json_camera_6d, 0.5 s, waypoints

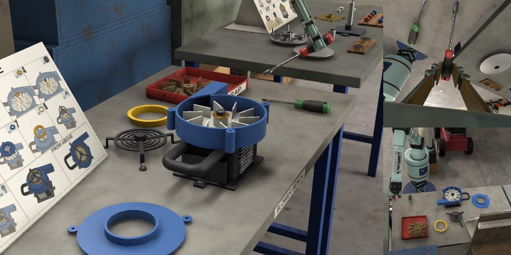R 372 -259 1698, 49 81 33, 3 -40 92, 32. Base. Camera 603, 0 -92 -40
{"arm": {"position": [0.372, -0.259, 1.698], "rotation": [-0.872, 0.438, 0.219, 0.032, -0.395, 0.918], "gripper": 0.032}, "base": [0.000, 0.000, 0.000]}

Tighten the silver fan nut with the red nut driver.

{"arm": {"position": [0.299, -0.315, 1.686], "rotation": [-0.493, 0.843, 0.216, -0.289, -0.393, 0.873], "gripper": 0.000}, "base": [0.000, 0.000, 0.000]}
